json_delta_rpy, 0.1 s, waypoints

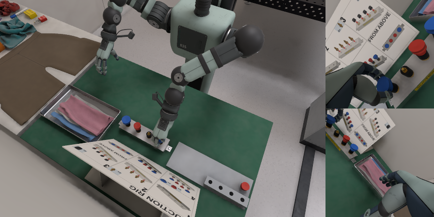R 430 -247 176, -1 0 -100, 100 1 -1, 81, tips 12 -11 103, 18 88 105, 4 90 105, -11 90 102. L 577 96 78, 1 3 -100, -100 -3 -1, 30, tips 13 -16 105, 20 -59 106, 5 -60 105, -9 -36 47. Base. Camera 832 267 802, -45 -27 -85, -51 86 -1

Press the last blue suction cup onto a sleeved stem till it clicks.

{"right": {"position": {"x": -0.4, "y": 0.0, "z": -0.1}, "rotation": {"roll": 0.5, "pitch": -0.3, "yaw": 0.0}, "thumb": {"thumb_x": 0.1, "thumb_y": -0.1, "thumb_z": 0.0}, "index": {"index_x": 0.1, "index_y": 1.3, "index_z": -0.8}, "middle": {"middle_x": -0.7, "middle_y": -1.0, "middle_z": 0.6}, "ring": {"ring_x": 0.1, "ring_y": -0.1, "ring_z": 0.0}}, "left": {"position": {"x": 0.0, "y": 0.0, "z": -0.2}, "grip": 0.18, "thumb": {"thumb_x": 2.0, "thumb_y": -26.0, "thumb_z": -8.0}, "index": {"index_x": -1.9, "index_y": 12.0, "index_z": -3.0}, "middle": {"middle_x": -0.2, "middle_y": 13.1, "middle_z": -5.0}, "ring": {"ring_x": 0.1, "ring_y": 1.1, "ring_z": 1.6}}, "base": {"forward": -0.1, "left": -0.3, "turn_left": 0.0}}
